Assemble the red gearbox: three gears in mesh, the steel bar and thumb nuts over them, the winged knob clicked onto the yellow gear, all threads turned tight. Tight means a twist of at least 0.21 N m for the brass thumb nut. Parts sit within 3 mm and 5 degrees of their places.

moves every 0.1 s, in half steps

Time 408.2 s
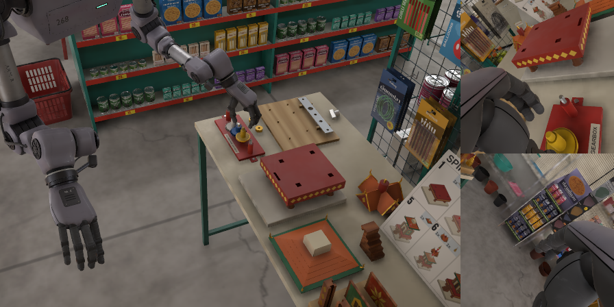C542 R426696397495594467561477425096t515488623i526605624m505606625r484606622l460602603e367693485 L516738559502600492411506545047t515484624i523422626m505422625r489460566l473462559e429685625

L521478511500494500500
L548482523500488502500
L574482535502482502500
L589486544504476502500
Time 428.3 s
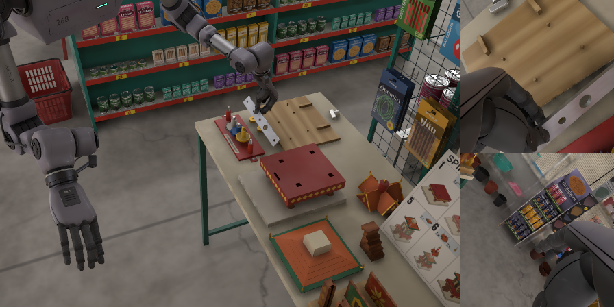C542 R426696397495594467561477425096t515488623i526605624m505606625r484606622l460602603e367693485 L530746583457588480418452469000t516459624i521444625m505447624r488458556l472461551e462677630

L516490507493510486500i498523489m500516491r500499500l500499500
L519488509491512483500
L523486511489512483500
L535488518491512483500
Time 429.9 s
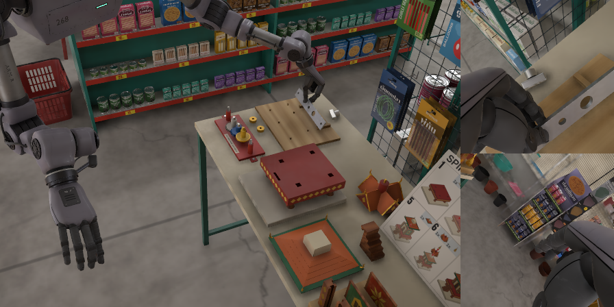C542 R426696397495594467561477425096t515488623i526605624m505606625r484606622l460602603e367693485 L578746602473593475406469487000t515459624i521444625m505447625r488457556l472460551e488668617

L527506510
L512502503
hold
hold
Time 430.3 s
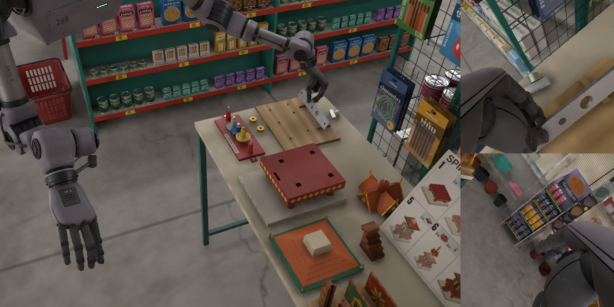C542 R426696397495594467561477425096t515488623i526605624m505606625r484606622l460602603e367693485 L580746602473593475406469487000t515459624i521444625m505447625r488457556l472460551e492667612

hold
L502502502
L502506502500496498500
L502510502502494498500
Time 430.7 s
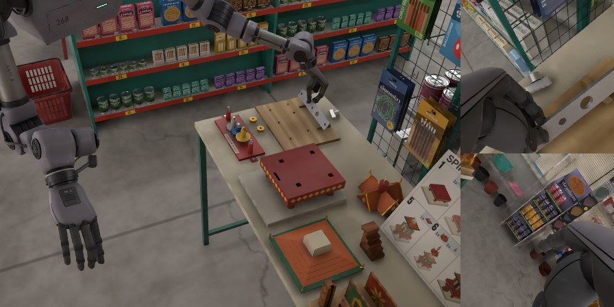C542 R426696397495594467561477425096t515488623i526605624m505606625r484606622l460602603e367693485 L581747603474593475406470486000t515459624i521444625m505447625r488457556l472460551e492667612

L500510500
L500510500500498500500
L500510500
L502510500
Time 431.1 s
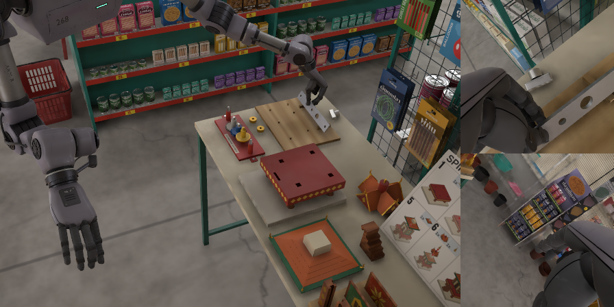C542 R426696397495594467561477425096t515488623i526605624m505606625r484606622l460602603e367693485 L580750603474594475406470484000t515459624i521444625m505447625r488457556l472460551e493668610

L502508500
hold
L500498500
hold
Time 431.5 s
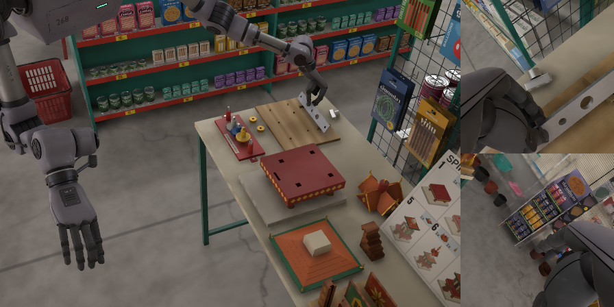C542 R426696397495594467561477425096t515488623i526605624m505606625r484606622l460602603e367693485 L580750603474594475406470484000t515459624i521444625m505447625r488457556l472460551e493668608

L500498500
hold
hold
Li498524488m500515493
Lt502480492i499513495m500508497
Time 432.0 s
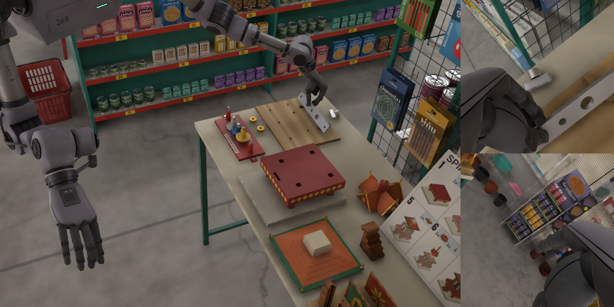C542 R426696397495594467561477425096t515488623i526605624m505606625r484606622l460602603e367693485 L580750603475594475406470484000t515459624i521444625m505447625r488457556l472460551e493668609

Lt500501500i500501500m500501500
L500500500502498500500i500499500m500500499
L500500500504496500500m500499499
L500500498508494499500t500499499i500499499m500499499
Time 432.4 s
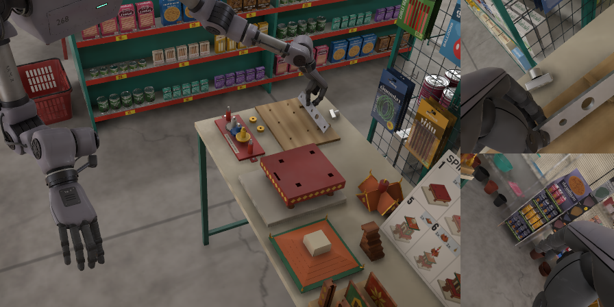C542 R426696397495594467561477425096t515488623i526605624m505606625r484606622l460602603e367693485 L581750603475594476406471482003t515462624i521443626m505445625r488457556l472460551e493668609

L502500498514492499500t500500499
L502500496520490499500t500504500i500496500m500496500
L502500496520490499500t500509501i501492500m500491500r500502505l500502504
L500500498518490499500m500490500r500501505l501503505
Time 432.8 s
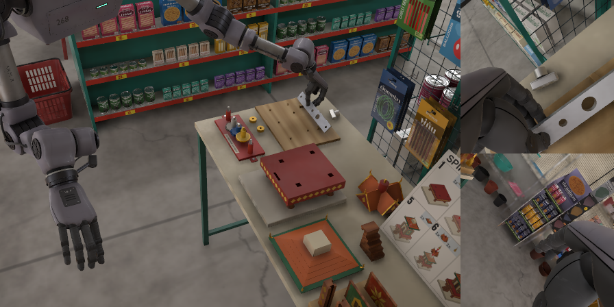C542 R426696397495594467561477425096t515488623i526605624m505606625r484606622l460602603e367693485 L581750603477596486407474473011t515465624i522438625m505440625r488457557l472460552e491671606

L500500498512492501500m500493499r500501505l501502506
L500500498508496501500i500499500m500498500r500501505l500501504
L502500500504498500500i500502500m500502500r500501505l500500503
L500500500r500501504l500500502
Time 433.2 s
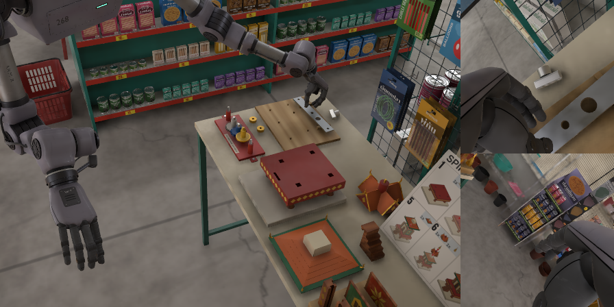C542 R426696397495594467561477425096t515488623i526605624m505606625r484606622l460602603e367693485 L581750603477597492409476468021t515470625i522434625m505434625r489459564l473463558e491671603

hold
hold
L502500494502498494500t500504500i500496500m500497500
L501500486505496490500t500507500i501493500m500493500
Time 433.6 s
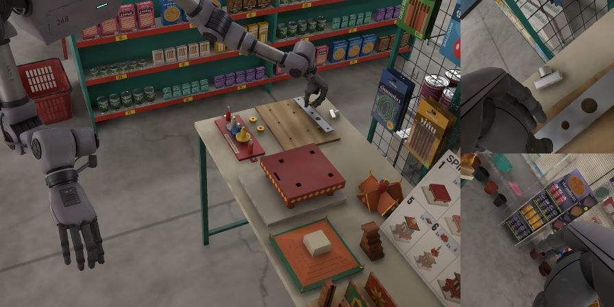C542 R426696397495594467561477425096t515488623i526605624m505606625r484606622l460602603e367693485 L581750602479597492408478467021t515471625i522435625m505435625r489460566l473462559e491672603

L499502478507492484500t500510500i501490500m500490500
L500500474509490479500t500511500i501490500m500489500
L500500472509490479500
L502500474507492482500t500504500
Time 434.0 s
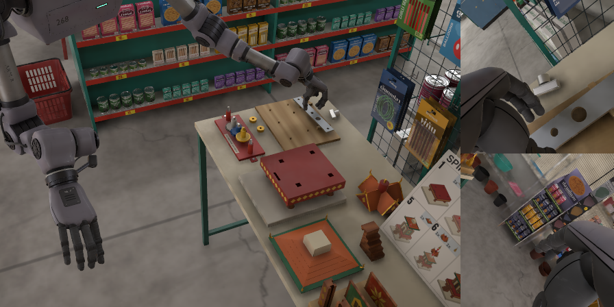C542 R426696397495594467561477425096t515488623i526605624m505606625r484606622l460602603e367693485 L582750597492600497409492460045t515483625i523424625m505423625r489460566l473462559e485677602

L501502482505494486500
L499502492i500499500
L500504496502498498500
L502508498502500498500
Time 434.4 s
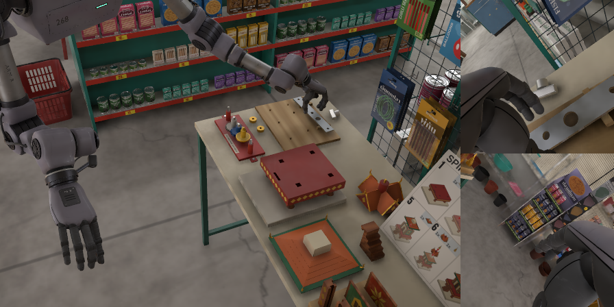C542 R426696397495594467561477425096t515488623i526605624m505606625r484606622l460602603e367693485 L582751595499600500410499457047t515484625i523422625m505422625r489460566l473462559e483679600

L502516498
L500524498500500498500
L500522498
L500516498
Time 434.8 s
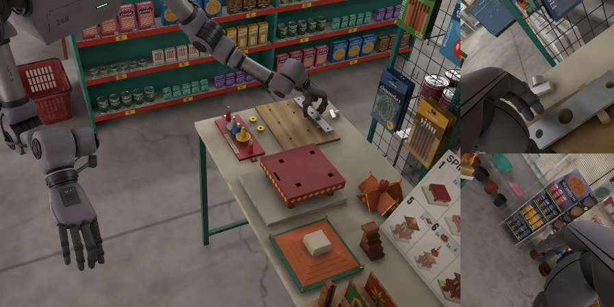C542 R426696397495594467561477425096t515488623i526605624m505606625r484606622l460602603e367693485 L582755594500600500410500457047t515484625i523422625m505422625r489460566l473462559e484679597

L500510500
hold
hold
hold
L500498502t500496500i500503500m500503500
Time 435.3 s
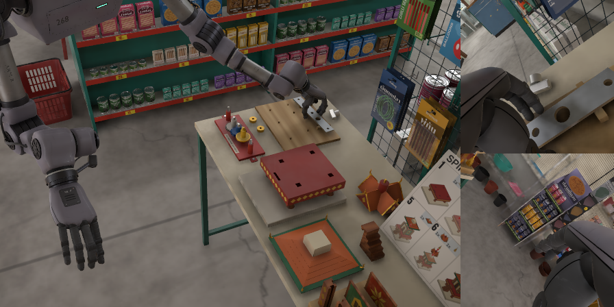C542 R426696397495594467561477425096t515488623i526605624m505606625r484606622l460602603e367693485 L582756594500600500410500457047t515484625i523422625m505422625r489460566l473462559e484679596

L500496502t500494500i500505500m500505500
hold
L500498500t500495500i500505500m500504500
L500488498t500495500i500504500m500504500
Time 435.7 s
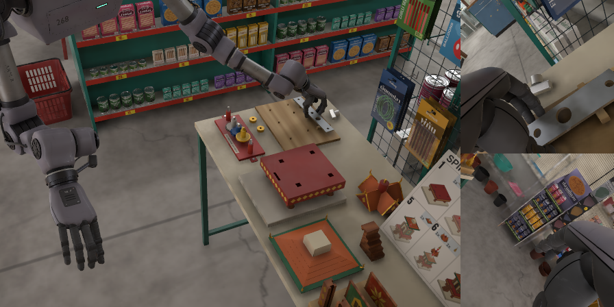C542 R426696397495594467561477425096t515488623i526605624m505606625r484606622l460602603e367693485 L582755595500600500410500457035t515478625i523428625m505428625r489460566l473462559e484679597

L498478500i500505500m500504500
L496476500t500495500i500505500m500504500
L490478497t500495499i500505500m500504500
L467472486t500495499i500505500m500504500
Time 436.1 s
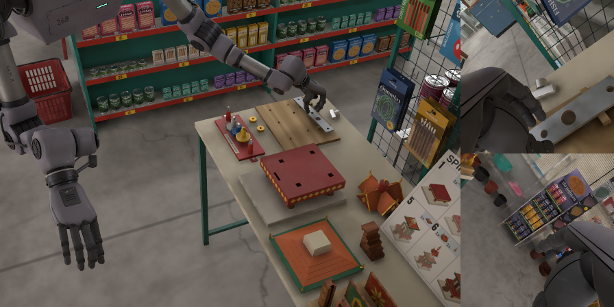C542 R426696397495594467561477425096t515488623i526605624m505606625r484606622l460602603e367693485 L581750594500600500410500457024t515472624i522434625m505433625r489460566l473462559e482679601

L442464476t500495500i500505500m500504500
L418464467i500505500m500504500
L407468462500502500500t500497500i500505500m500504500
L403474460t500496500i500505500m500504500
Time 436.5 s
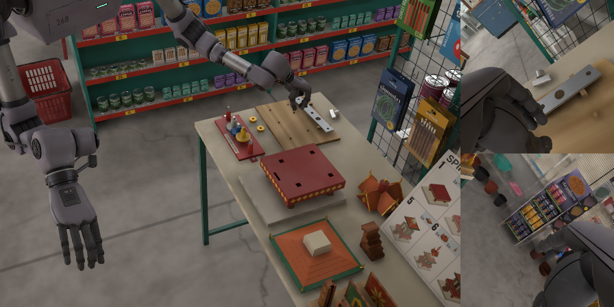C542 R426696397495594467561477425096t515488623i526605624m505606625r484606622l460602603e367693485 L564743587501600500409501458014t515468624i522440625m505438625r489460566l473462559e469683611

L399476460500504502500t500496500i500505500m500504500
L397482458t500496500i500505500m500504500
L397484458t500496500i499505500m500505500
L401488458498502502500t500496500i499506500m500505500
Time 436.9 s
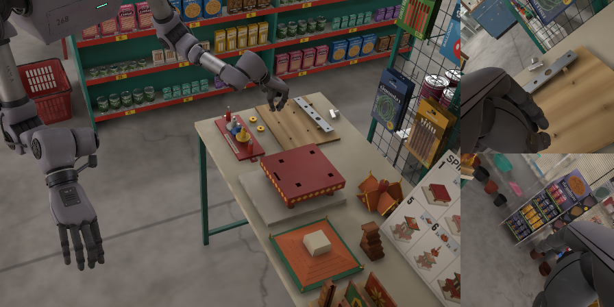C542 R426696397495594467561477425096t515488623i526605624m505606625r484606622l460602603e367693485 L543739579500600500409501459003t515463624i521446626m505443625r489460566l473462559e454687615

L401490458t500496500m500505500
L397492458500502500500t500495500m500505500
L399498458500502500500t500497499i500503499m500501500
L403508460t501487495i499507497m500505497r500500498l500500498
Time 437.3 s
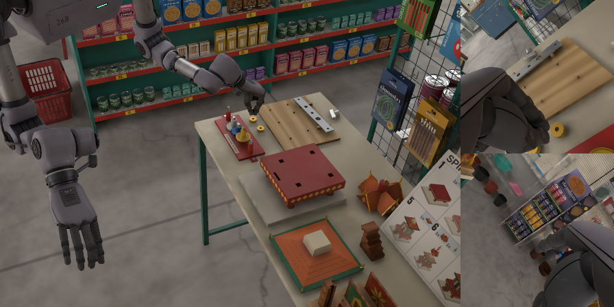C542 R426696397495594467561477425096t515488623i526605624m505606625r484606622l460602603e367693485 L522737571501600500408501461000t515460624i521449626m505448625r489460566l473462559e434691610

L420516467500502502500t501486495i499508497m500506497r500500497
L449518479t501496499i500503499m500501500r500500497l500500497
L477514489r500500497
L494510498t501497499r500500497l500500498
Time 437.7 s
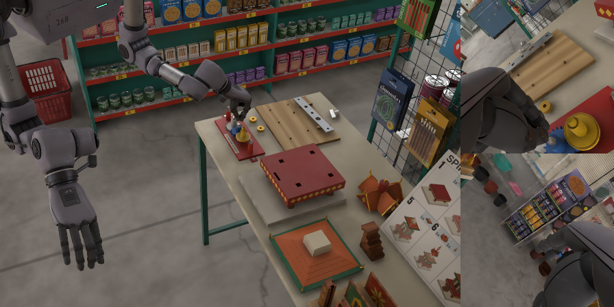C542 R426696397495594467561477425096t515488623i526605624m505606625r484606622l460602603e367693485 L513740567500600500408500461000t515458624i521448626m505449625r489460562l473462556e421692603

L498506500i500503499r500499498l500499498
Lt500497499
hold
hold
L504494502i500502499
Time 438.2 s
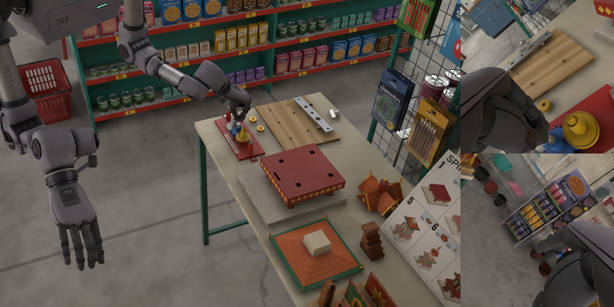C542 R426696397495594467561477425096t515488623i526605624m505606625r484606622l460602603e367693485 L512741567500600500408500461000t514458624i521448626m505449625r488459560l473462554e421692603

L506490502t500504500i500495500m500494501r500501501l500500501
L516484505t500517501i502483501m500482501r500501504l500501503
L529482512t501524501i502476500m500475501r500501505l500501505
L560480524t501521500i502479499m500480500r500500504
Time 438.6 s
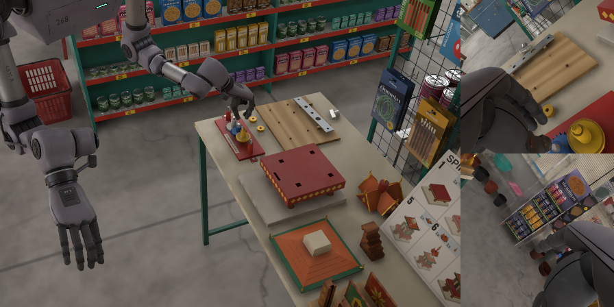C542 R426696397495594467561477425096t515488623i526605624m505606625r484606622l460602603e367693485 L516738568500600500408500461024t515472625i522434627m505433626r489460564l473462557e425692605

L587480537500498500500
L605484541r500500501
L605490543500498500500i500499500
L605496541500498500500
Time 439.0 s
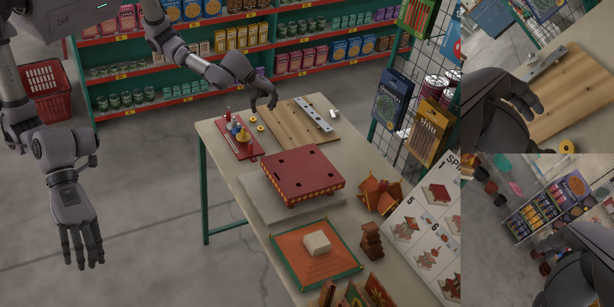C542 R426696397495594467561477425096t515488623i526605624m505606625r484606622l460602603e367693485 L535735576500600500408500460047t515484624i523422625m505422625r489460566l473462559e446689615

L603500542
L605504541500498498500
L605508543500496498500
L603512542
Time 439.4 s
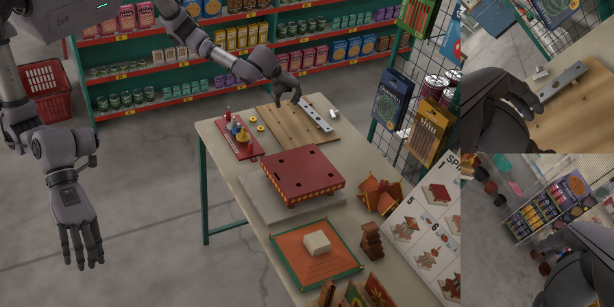C542 R426696397495594467561477425096t515488623i526605624m505606625r484606622l460602603e367693485 L557736585500600499409499459047t515484624i523422625m505422625r489460566l473462559e464683617

L603516542
L603524542502498498500
L593528538
L564530524
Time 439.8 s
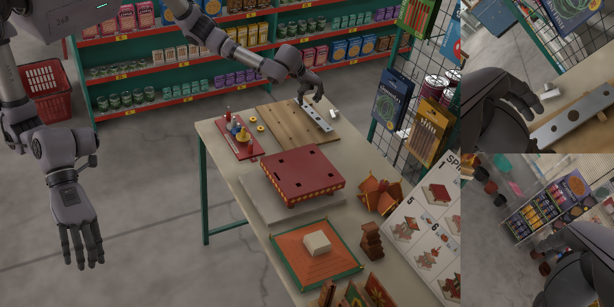C542 R426696397495594467561477425096t515488623i526605624m505606625r484606622l460602603e367693485 L578740593500600500410500457047t515484624i523422625m505422625r489460566l473462559e478679609

L533526510
L508520501
L500512500
L500504500
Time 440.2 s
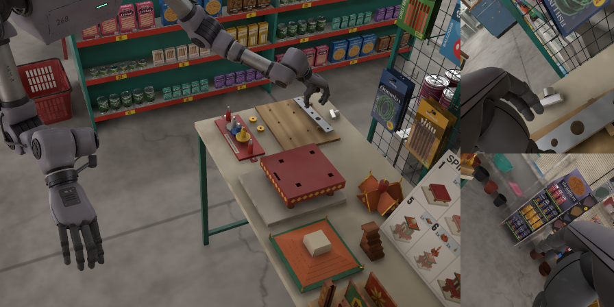C542 R426696397495594467561477425096t515488623i526605624m505606625r484606622l460602603e367693485 L583744595500600500410500457047t515484624i523422625m505422625r489460566l473462559e482678604

hold
hold
hold
L500510498
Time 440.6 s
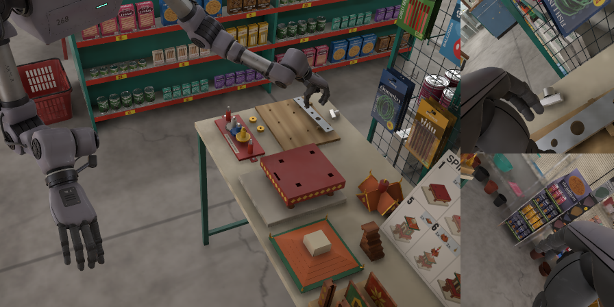C542 R426696397495594467561477425096t515488623i526605624m505606625r484606622l460602603e367693485 L583744595501600500410501457047t515484624i523422625m505422625r489460566l473462559e482678604

L498522498500498500500
L498534498
L498538498
L500538500
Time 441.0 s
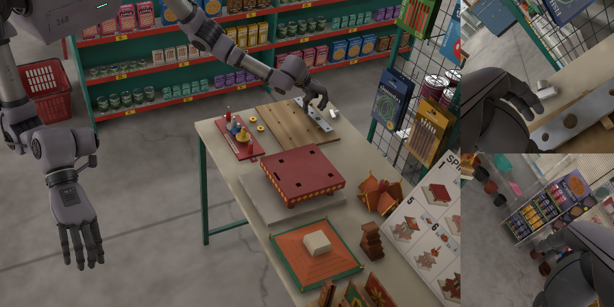C542 R426696397495594467561477425096t515488623i526605624m505606625r484606622l460602603e367693485 L582751595500600500410500457047t515484624i523422625m505422625r489460566l473462559e483679600

L502530500
L500522500
L500516498
hold
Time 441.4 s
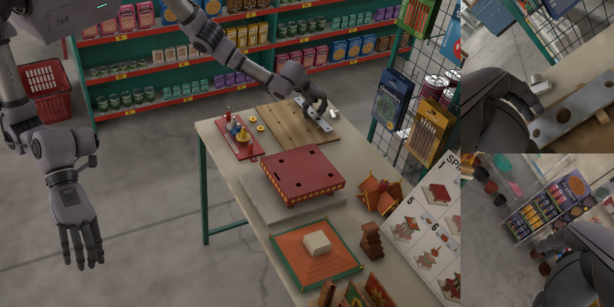C542 R426696397495594467561477425096t515488623i526605624m505606625r484606622l460602603e367693485 L582756594500600500410500457047t515484624i523422625m505422625r489460566l473462559e484679596

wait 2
L500500502
Lt500498500i500501500m500502500
Lt500495500i500505500m500505500
Lt500495500m500505500
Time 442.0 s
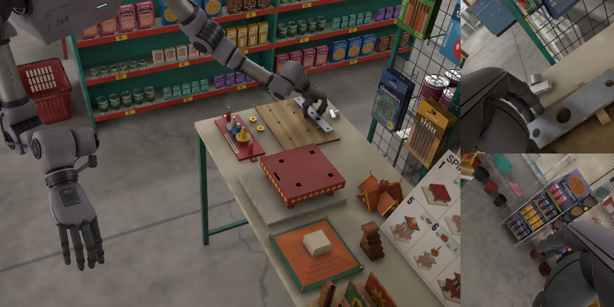C542 R426696397495594467561477425096t515488623i526605624m505606625r484606622l460602603e367693485 L583756595500600500410500457044t515482624i523424625m505424625r489460566l473462559e484679596

Lt500495500i500505500m500505500
Lt500496500i500505500m500505500
Lt500496500i500504500m500505500
Lt500496500i500505500m500505500
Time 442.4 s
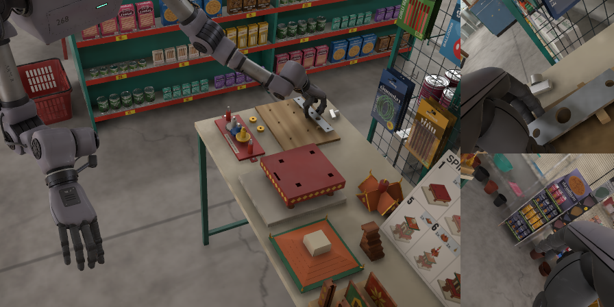C542 R426696397495594467561477425096t515488623i526605624m505606625r484606622l460602603e367693485 L583756595500600500410500457032t515477624i523430625m505431626r489460566l473462559e484679596

Lt500501500i500502500m500501500
Lt500492498i500503499m500504498r500500499l500500499
Lt501483496i499507498m500508497r500500497l500500497
Lt502476493i499510497m500511496
Lt502478494r500500497
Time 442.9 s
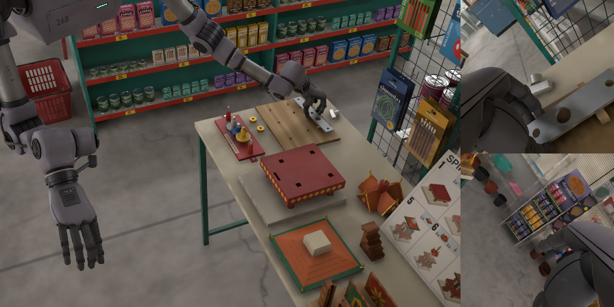C542 R426696397495594467561477425096t515488623i526605624m505606625r484606622l460602603e367693485 L582756595500600500410500457029t515475624i522432625m505432625r489460563l473462557e484679596

Lt502478494i499511497m500512496r500500497l500500498
Ll500500498
Lr500500497l500500498
Ll500500498
Lr500499497l500499498
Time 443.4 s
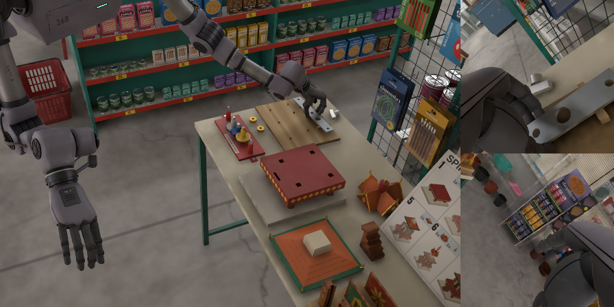C542 R426696397495594467561477425096t515488623i526605624m505606625r484606622l460602603e367693485 L582756595500600500410500457029t515475624i522432625m505432625r489460559l473462554e484679596

L500496500
L500486500
L500474500r500499498l500499498
L500470500
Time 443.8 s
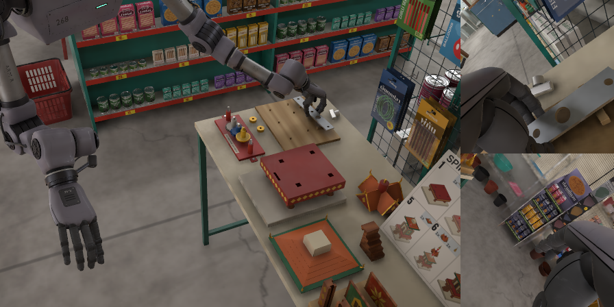C542 R426696397495594467561477425096t515488623i526605624m505606625r484606622l460602603e367693485 L582753595500600500410501456029t515476624i522432625m505432625r488459557l473461552e483679598

L494472496
L469470488
L444462478
L422464469498502502500
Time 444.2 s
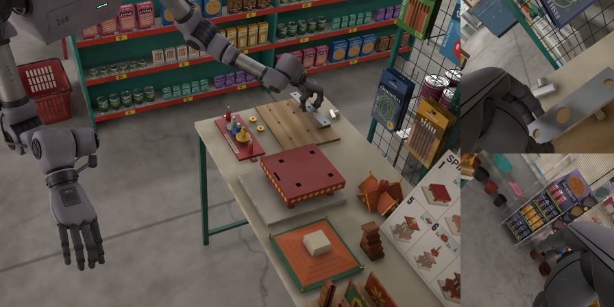C542 R426696397495594467561477425096t515488623i526605624m505606625r484606622l460602603e367693485 L576747592501600500410501456029t515475624i522432625m505432625r488458556l472461551e477681606

L409466464
L401470460500502500500
L399474458500504500500
L399480458
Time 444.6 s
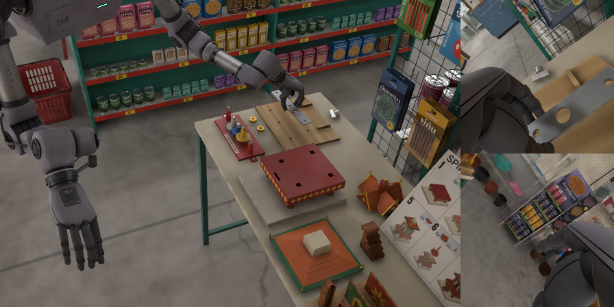C542 R426696397495594467561477425096t515488623i526605624m505606625r484606622l460602603e367693485 L556741584501600500409501458029t515476624i522432625m505432625r488458556l472461551e462685615

L399482458
L397484457500502502500
L397490458500504502500
L397494458
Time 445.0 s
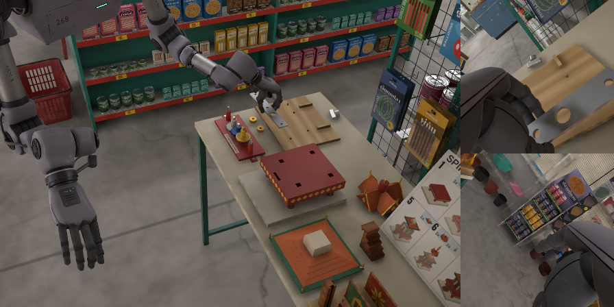C542 R426696397495594467561477425096t515488623i526605624m505606625r484606622l460602603e367693485 L535737576501600500408501460029t515476624i522432625m505432625r488458556l472461551e445689614

L399498458
L405506460498502502500
L418514467
L449516479500502500500
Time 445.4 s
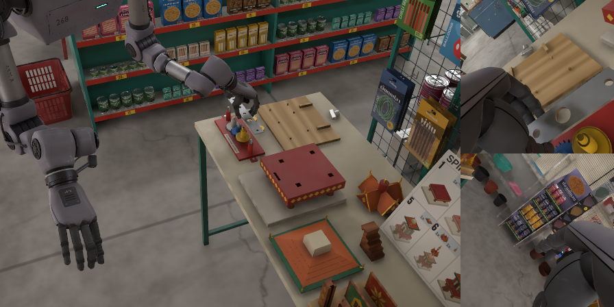C542 R426696397495594467561477425096t515488623i526605624m505606625r484606622l460602603e367693485 L515739568500600500408500461029t515476624i522432625m505432625r488458556l472461551e425692605

L477512489
L496508496
L500506500
hold
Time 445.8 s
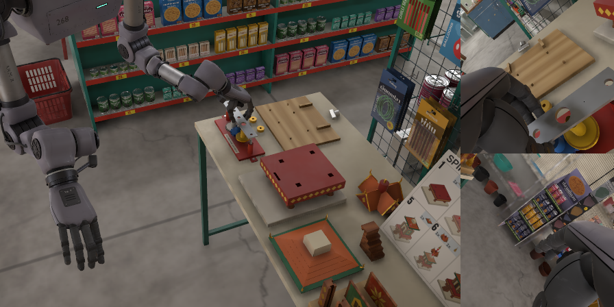C542 R426696397495594467561477425096t515488623i526605624m505606625r484606622l460602603e367693485 L512741567500600500408500462029t515476624i522432625m505432625r488458556l472461551e421692603

hold
hold
L502500498502500502500
L502504498504502504500
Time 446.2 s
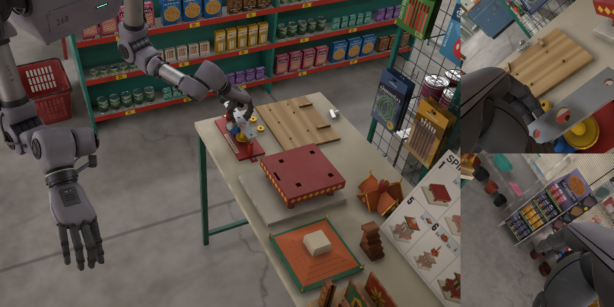C542 R426696397495594467561477425096t515488623i526605624m505606625r484606622l460602603e367693485 L513741567499600501408500462029t515476624i522432625m505432625r488458556l472461551e421692602

L502510498
L500512500
L500508500
Lt503478494r500499500l500499500
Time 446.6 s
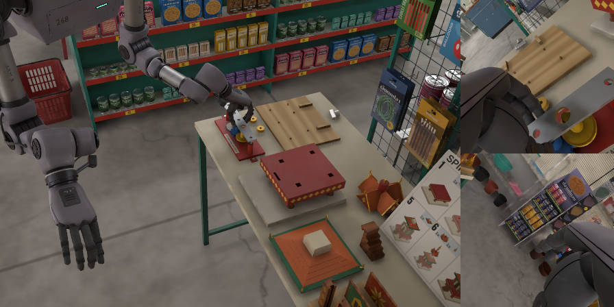C542 R426696397495594467561477425096t515488623i526605624m505606625r484606622l460602603e367693485 L512744566498600502407499462029t515476624i522432625m505432625r488458556l472461551e422692602

hold
hold
hold
L500500500
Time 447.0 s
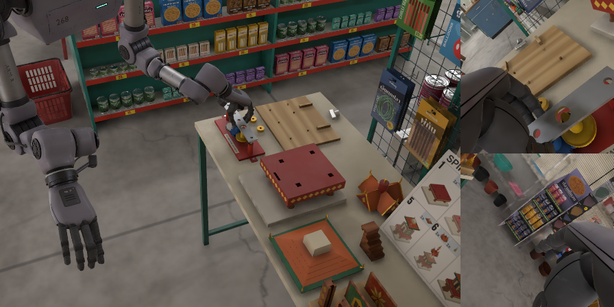C542 R426696397495594467561477425096t515488623i526605624m505606625r484606622l460602603e367693485 L513743566499600502407499462029t516476624i522432625m505432625r488457556l472460551e422692602

L500502500502500498500
L500506500
L500508500
L500510500
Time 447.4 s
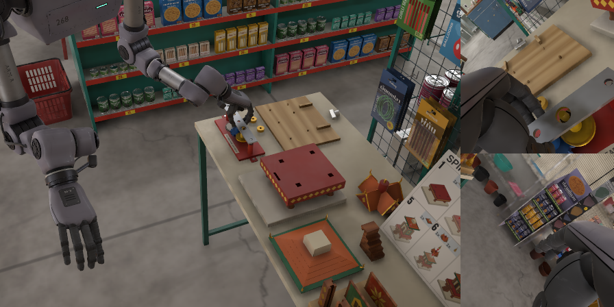C542 R426696397495594467561477425096t515488623i526605624m505606625r484606622l460602603e367693485 L513745566499600503407500462029t516476624i522432625m505432625r488457556l472460551e421692601

L500510502
L500510500
L500510500
L502510500
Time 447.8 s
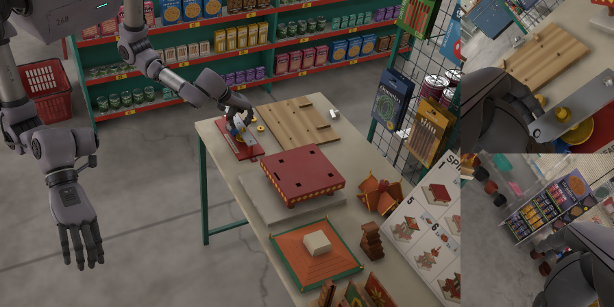C542 R426696397495594467561477425096t515488623i526605624m505606625r484606622l460602603e367693485 L512748566499600503407500463029t516476624i522432625m505432625r488457556l472460551e421692601

L502510500
hold
L500500500
hold
hold
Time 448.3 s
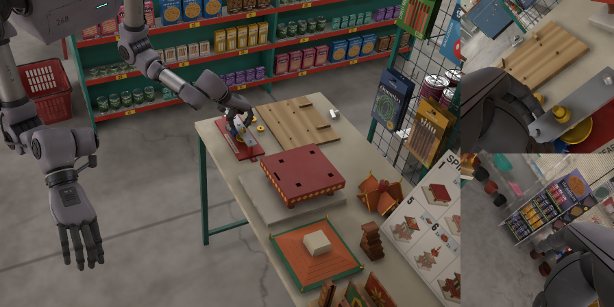C542 R426696397495594467561477425096t515488623i526605624m505606625r484606622l460602603e367693485 L513749566500600503407501463029t516476624i522432625m505432625r488457556l472460551e422692601

L500500500t501488497i500505499m500506498
Lt499500500i500501500m500501500
Lt500501500i500499500m500499500
hold
Lt501500500i500499500m500499500
Li500499500m500499500
Lt500504500i500495500m500495500
Lt499505500i501494500m500494500r500502505l500501504
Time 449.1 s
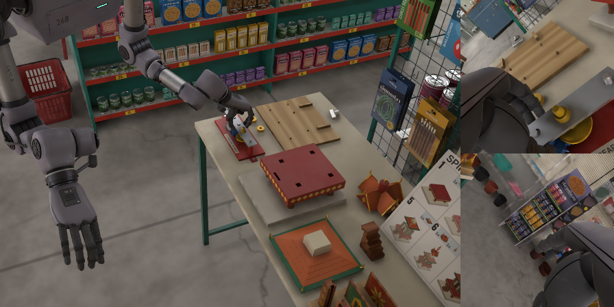C542 R426696397495594467561477425096t515488623i526605624m505606625r484606622l460602603e367693485 L513749566499600503407501462037t516480624i523427625m505428626r488457556l472460551e421692601

Lt499504500i500496500r500503506
Lt499501500r500503507l500501504
L500498500r500501505l500501504
Lr500500504l500501504
